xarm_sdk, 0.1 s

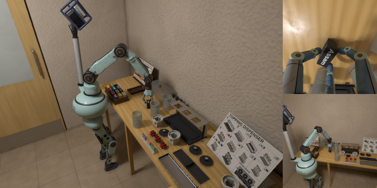R 436 -273 58, 0 0 -100, 90 -45 0, 51, tips 0 -34 147, 29 17 147, -29 17 146. Base. Camera -322 -1663 1130, 37 76 -53, 88 -46 -5
arm.set_servo_cartesian([436.3, -272.6, 58.0, -180.0, -0.1, 63.5])
arm.set_gripper_position(307)
arm.move_thumb(0.0, -33.8, 146.8)
arm.move_index(28.9, 16.5, 146.7)
arm.move_middle(-29.4, 17.1, 146.4)
base.move(0.0, 0.0, 0.0)

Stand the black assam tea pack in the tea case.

arm.set_servo_cartesian([436.4, -272.7, 56.5, -180.0, -0.1, 63.6])
arm.set_gripper_position(252)
arm.move_thumb(0.0, -28.3, 146.8)
arm.move_index(24.0, 14.1, 146.7)
arm.move_middle(-25.5, 15.1, 146.4)
base.move(-0.3, -0.2, 0.0)
